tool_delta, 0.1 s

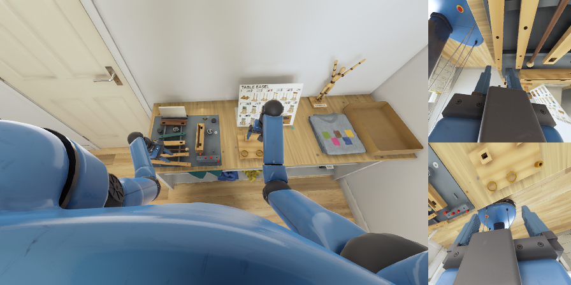R 230 696 410, 0 100 0, 98 0 -21, 94. L -271 864 373, 57 82 -10, 24 -4 97, 37. Base. Camera 1708, 0 88 48, 100 0 0

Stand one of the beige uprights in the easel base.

R500500500 L508494517495496486500
